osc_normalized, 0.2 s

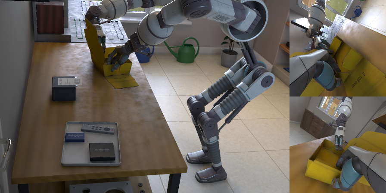R 765 -174 817, -1 27 -96, -4 96 27, 45, tips 21 26 153, 30 91 155, 6 92 154. L 725 35 819, 51 1 -86, -16 98 -8, 17, tips 22 -39 153, 30 -77 154, 6 -78 154. Base. Camera 1028 1817 1633, -24 -85 -48, -97 22 9

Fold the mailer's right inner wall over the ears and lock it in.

[0.000, 0.000, 0.000, 0.000, 0.000, 0.000, 0.29, 0.000, 0.000, 0.000, 0.000, 0.000, 0.000, 0.000, 0.000, 0.000, 0.003, 0.001, -0.001, 0.000, 0.000, 0.000, 0.88, 0.003, -0.023, -0.005, -0.001, 0.017, -0.006, 0.000, 0.008, -0.003, 0.000, 0.000, 0.000]
